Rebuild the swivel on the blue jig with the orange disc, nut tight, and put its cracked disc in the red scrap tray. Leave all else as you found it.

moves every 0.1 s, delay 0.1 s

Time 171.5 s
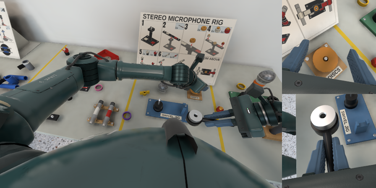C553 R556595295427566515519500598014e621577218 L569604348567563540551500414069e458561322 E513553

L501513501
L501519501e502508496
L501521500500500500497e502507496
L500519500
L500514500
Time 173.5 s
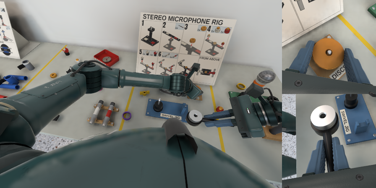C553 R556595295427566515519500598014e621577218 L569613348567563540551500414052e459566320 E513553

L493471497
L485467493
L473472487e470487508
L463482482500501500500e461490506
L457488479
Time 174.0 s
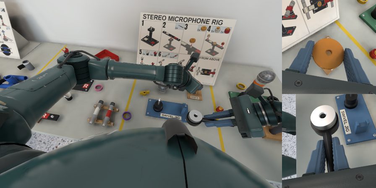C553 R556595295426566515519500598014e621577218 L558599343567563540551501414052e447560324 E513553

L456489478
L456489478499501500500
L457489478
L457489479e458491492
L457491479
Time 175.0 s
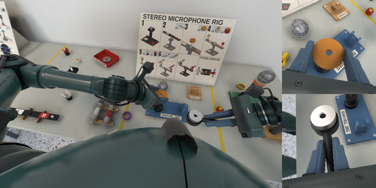C553 R556595295427566515519500598014e621577218 L521597324568563538549500413052e410559315 E513553

hold
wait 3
L500501499
L500502499
L500504499
L501505500
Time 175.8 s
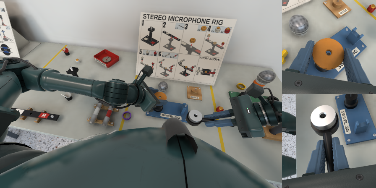C553 R556595295427566515519500598014e621577218 L521598324568563538549500413052e410560314 E513553

L500506500
L500506500e500500500
L500506500
L500505500
L500505500
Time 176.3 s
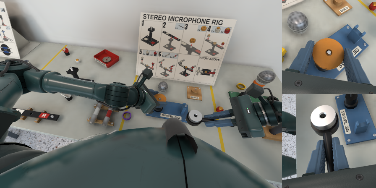C553 R556595295427566515519500598014e621577218 L521602324568563538549500413052e410561314 E513553

L500505500
L500506500
L500506500
L500505500
L500505500
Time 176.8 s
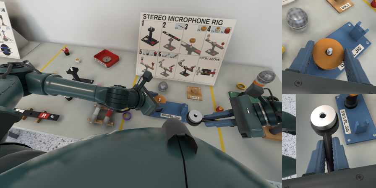C553 R556595295427566515519500598014e621577218 L521605324568563538549500413052e410563313 E513553

L500506500
L500506500
L500505500
L500505500
L500505500
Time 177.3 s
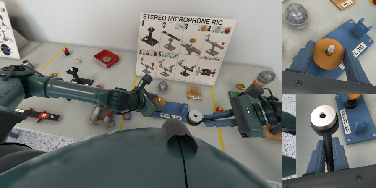C553 R556595295427566515519500598014e621577218 L521608324568563538549500413052e410565312 E513553

L500506500e499510494
L500506500e498514491
L500504500e498512492
Le499506496
hold
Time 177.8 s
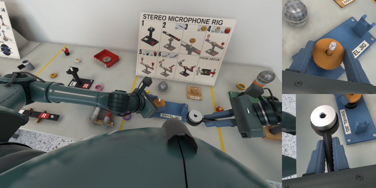C553 R556595295427566515519500598014e621577218 L521610324568563538549500413052e410570309 E513553

hold
L500502500500500500516
hold
hold
hold
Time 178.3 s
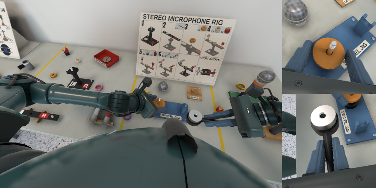C553 R556595295427566515519500598014e621577218 L521610324568563538549501413068e410570309 E513553

L500494499
L499484500
L499471501499499500500
L499460502499498501500e502479513
L497462505496495502500e505476515
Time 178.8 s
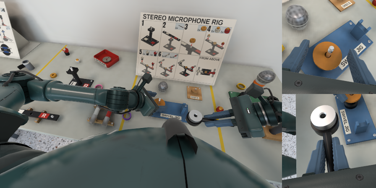C553 R556595295427566515519500598014e621577218 L521602324567563538550500413068e410565312 E513553

L495474509492490504500
L493488511490487505500
L492497513489486505500
L491502513489485505500
L492504512489485506500
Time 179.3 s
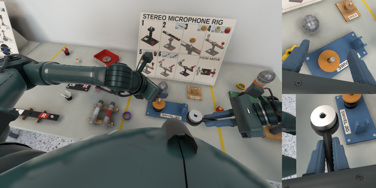C553 R556595295427566515519500598014e621577218 L518592329554574540566491426068e414559317 E513553

R498500503 L492506511489486506500
R493499507 L492507510489486505500
R488498512 L492507510490485505500
R484498515 L493507509490485506500
R482498517 L493508509489486506500
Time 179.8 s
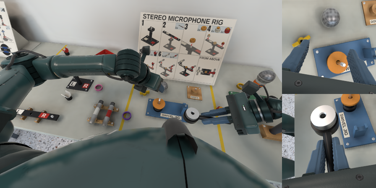C553 R552594299427566514519500598014e619580225 L514595335536586536585486449068e421558320 E513553

R481497519 L493509508489486505500e510498504
R480497519 L492509508489486505500e510497504
R480497519 L493510508489486506500
R480497518 L493509508489485506500
R481497519 L493509507490485505500
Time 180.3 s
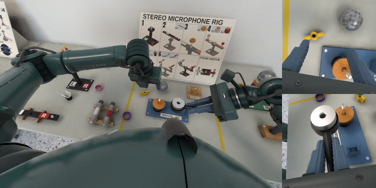C553 R541593309427566514519500598014e613585240 L510600339518595524596488476068e427558322 E513553

R481498519 L493509506490486505500
R481499519 L494510506489486505500
R483503517 L494509506490486505500
R486510514 L495509506490487505500
R490515509 L495507505492489504500
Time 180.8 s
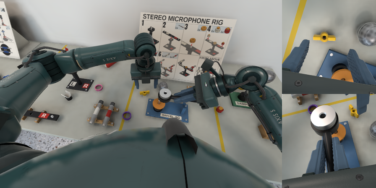C553 R532594318427567514519500598014e605588251 L506605343504600508600495504068e432559323 E513553

R496515504 L497505503494492503500
R500510500 L498503501497495502500
R500504500 L499501501499498501500
hold
L500500500
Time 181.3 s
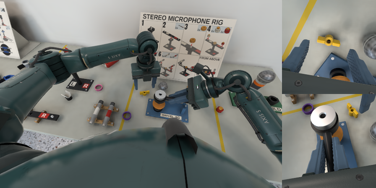C553 R530600320427566515519500598014e604589250 L505607344500600500599500515068e434559323 E513553

hold
R501500500
hold
R501501501
R501503501
R501505500
R500505500
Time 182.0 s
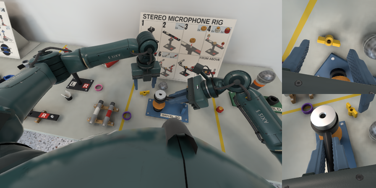C553 R530600320427566514519500598014e604589250 L505607344500600500599500515068e434559323 E513553

R500505500
R500505500e496504497
R500505500
R500505500
R500505500
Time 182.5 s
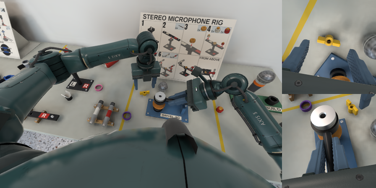C553 R530604320427566514519500598014e603591249 L505607344500600500599500515068e434559323 E513553

R500505500
R500505500
R500505500
R500505500
R500505500
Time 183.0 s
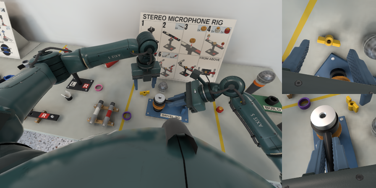C553 R530606320427566514519500598014e603591248 L505607344500600500599500515068e434559323 E513553

R500505500
R500505500
R500505500
R500504500
R500503500
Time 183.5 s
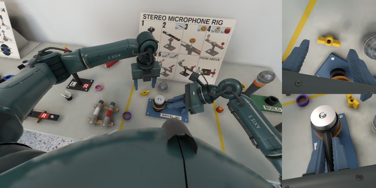C553 R530609320427566514519500598014e602592247 L505607344500600500599500515068e434559323 E513553

hold
hold
R500501500500500499518
hold
hold
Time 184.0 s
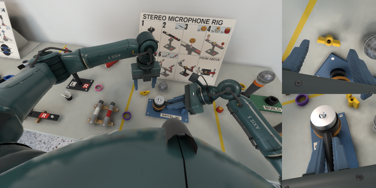C553 R530610320427567514519500598022e602592247 L505607344500600500599500515068e434559323 E513553

hold
R500498500 L500501500500500500497
R501490500 L500506500
R504480498500500500505 L500513500
R516474494 L500519500
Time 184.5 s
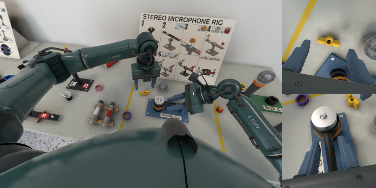C553 R531607320427567515519500598032e603591248 L505609344500600500599500515065e434561322 E513553

R531474489500500500506 L500522500
R542479486 L500519500
R547485484500500500506 L500514499500500500460
R548488483e523485472 L500508500500500500460
R545489484 L500503500500500500460
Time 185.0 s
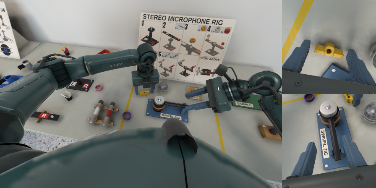C553 R550596313427567515520500598048e616582237 L505618344500600500599500515060e434564321 E513553

R535492488 L500500500500500500460
R524494492 L500499500500500500460
R512498496 L500499500500500500490
R504500499500500500503 L500500500500500500490
L500500500500500500490
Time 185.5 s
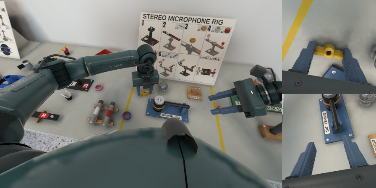C553 R564592308427567515520500598049e620578230 L505618344500600500599500515047e434564321 E513553

hold
hold
hold
L500489500
L501477499
L505466494500503500500
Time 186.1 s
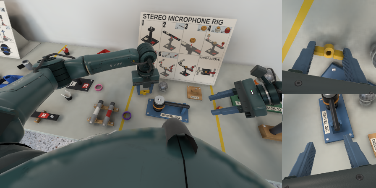C553 R564592309427567515520500598051e620578230 L505613344500600500599500515047e434562322 E513553

L510461486500507500500
L519462475500513500500
L525468466500517500500e519481508
L526475463500518500500e522478508
R500500500 L524481466499516500500e522478507
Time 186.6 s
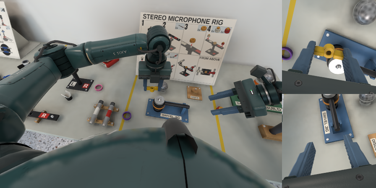C553 R564592309427567515520500598051e620578230 L515596330500600501600500491047e441553326 E513553

L516496477499511500500e515486504
L508509489500505500500e508496501
L503510497500502500500e501501500
L501505499
hold
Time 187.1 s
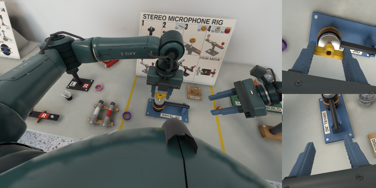C553 R564592309427567515520500598051e620578230 L520597323500600500598500480047e446550327 E513553

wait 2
L500501501
L500503501
L500505500
L500506500
L500506500500503500500
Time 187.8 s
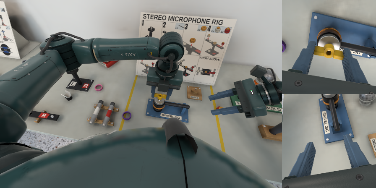C553 R564592309427567515520500598051e620578230 L520598323500600500598500480047e446551326 E513553

L500504500499520500500
L500503501499539500500
L500503501499549500500
L499503501499551500500
L499503501499551500500
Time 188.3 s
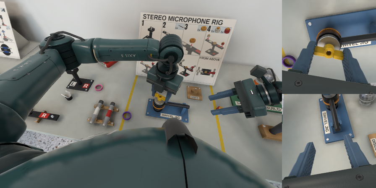C553 R564592309427567515520500598051e620578231 L520599323500600501572500431047e445549327 E513553

L499503501500551501500
L499503501500552501500
L499503502500552501500
L498502502500551501500
L498501502500551501500
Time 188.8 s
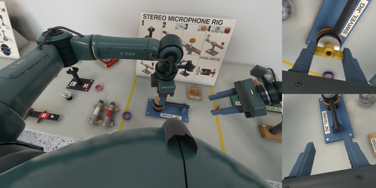C553 R564592309427567515520500598051e620578231 L520599323501600500487500401047e445546328 E513553

L498501503500551501500
L499500503500551501500
L499500503501551501500
L499499503501548501500
L499497504501530501500
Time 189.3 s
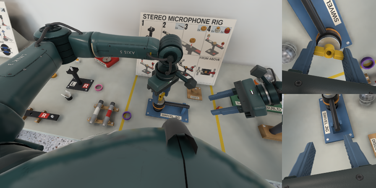C553 R564592309427567515520500598051e620578231 L520599323501600499413500451047e445543328 E513553

L499496504501511501500
hold
hold
L500500500500500500500
hold
hold
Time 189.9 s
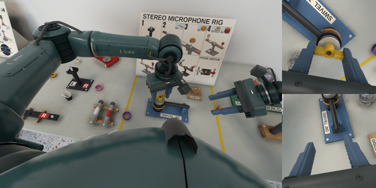C553 R564592309427567515520500598051e620578230 L520599322501600499405500468047e445543328 E513553

hold
L500500500500500500515
hold
hold
hold
L502500497
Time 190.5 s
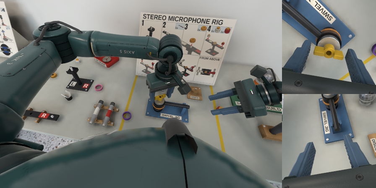C553 R564592309427567515520500598051e620578230 L520599322501600499405500468062e445543328 E513553

L508500488501500501500
L513500484
L516499492
L511500505500497500500
L497500517500490500500
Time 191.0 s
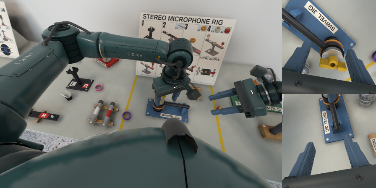C553 R564592309427567515520500598051e620578230 L526599319500600500406500466062e452543328 E513553

L487500525500483499500
L485500530500481499500
L491501531500480500500
L504501528500480500500
L514500520501481500500
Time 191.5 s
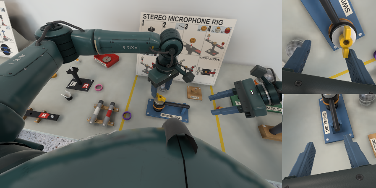C553 R564592309427567515520500598051e621578230 L522599333500600499423500436062e447543328 E513553

R500500500 L520500508501481500500
L520500497500481500500
L518500490500481500500
L511500484500481500500
L499500478500480500500
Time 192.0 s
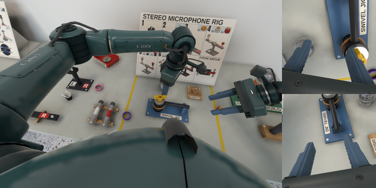C553 R564592309427567515520500598051e620578230 L531599332500600500450500414062e456544327 E513553

L487500479500480500500
L477500486500481499500
L470501495500481500500
L467501503500480500500
L469500510500480500500
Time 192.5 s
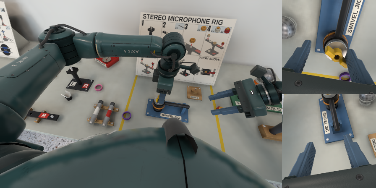C553 R564592309427566515520500598051e620578230 L519599327500600501484501401062e444545327 E513553

L477500519500481500500
L489500524499481501500
L502501523500481501500
L512500518500481500500
L518500510500481500500
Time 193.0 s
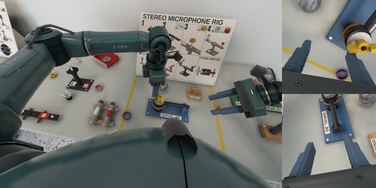C553 R564592309427567515520500598051e620578230 L515599337500600500520500402062e441546327 E513553

L519500501501480500500
L518500489501480500500
L511500480500481500500
L500500474500481499500
L490500472500481499500
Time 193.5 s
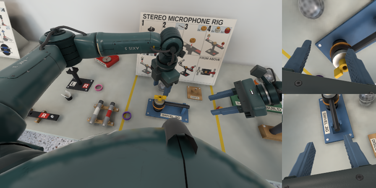C553 R564592309427567515520500598051e620578230 L521599331500600500553500415061e446547327 E513553

L481500473500480500500
L475500480499480500500
L471501491499481500500
L472501503500481500500
L480501513500481501500
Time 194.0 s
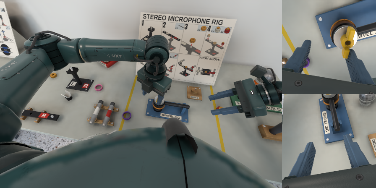C553 R564592309427566515520500598051e620578230 L509599323501600500580500440062e434549326 E513553

L489500519500481501500
L499500521500480501500
L508500517500480500500
L517500510500480500500
L523500500500481500500
